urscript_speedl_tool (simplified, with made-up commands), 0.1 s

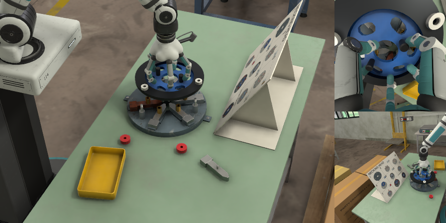R -24 1172 1437, 0 100 -1, -43 -1 -90, 81, tips 0 -49 147, 56 -16 147, 28 40 147, -28 39 147, -56 -17 148. Base. Camera 2108, -1 68 73, 100 2 0

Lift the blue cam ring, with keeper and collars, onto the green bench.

speedl(in_tool([-0.025, -0.168, 0.003, 0.00, 0.00, 0.00]), a=5)
rq_move(123)
set_thumb([0.000, 0.000, 0.000])
set_index([0.000, 0.000, 0.000])
set_middle([0.000, 0.000, 0.000])
set_ring([0.000, 0.000, 0.000])
set_little([0.000, 0.000, 0.000])
set_base([0.000, 0.000, 0.00])
